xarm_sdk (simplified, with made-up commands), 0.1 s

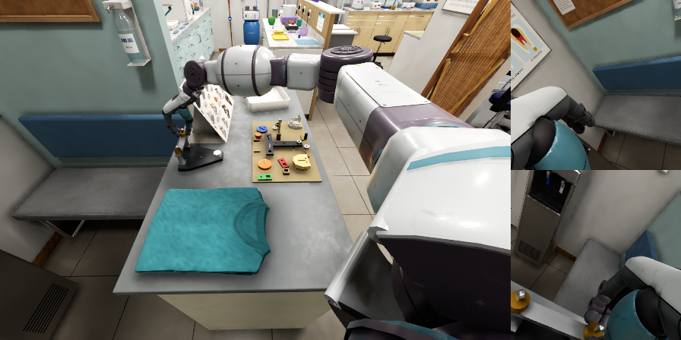R 850 -347 111, 0 0 -100, 77 64 0, 16, tips 21 39 153, 34 75 155, 9 76 154. L 721 175 466, 0 0 -100, -100 0 0, 119, tips 22 14 152, 30 -130 154, 6 -130 154. Base. Head -47 45. Camera 169 -59 569, 48 -51 -71, -73 -68 0
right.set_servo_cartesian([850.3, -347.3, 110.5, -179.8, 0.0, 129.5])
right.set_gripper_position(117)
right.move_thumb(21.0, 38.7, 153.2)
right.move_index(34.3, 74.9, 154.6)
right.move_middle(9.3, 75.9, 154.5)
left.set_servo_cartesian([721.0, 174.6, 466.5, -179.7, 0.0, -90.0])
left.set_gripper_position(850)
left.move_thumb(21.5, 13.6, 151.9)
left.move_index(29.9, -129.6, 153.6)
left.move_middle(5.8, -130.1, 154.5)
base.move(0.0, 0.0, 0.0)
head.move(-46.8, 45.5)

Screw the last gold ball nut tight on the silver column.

right.set_servo_cartesian([849.6, -346.5, 111.5, -179.8, 0.0, 114.5])
right.set_gripper_position(12)
right.move_thumb(24.0, 55.7, 148.2)
right.move_index(32.3, 65.9, 152.6)
right.move_middle(8.3, 67.9, 151.5)
left.set_servo_cartesian([720.7, 174.6, 466.7, -179.7, 0.0, -90.0])
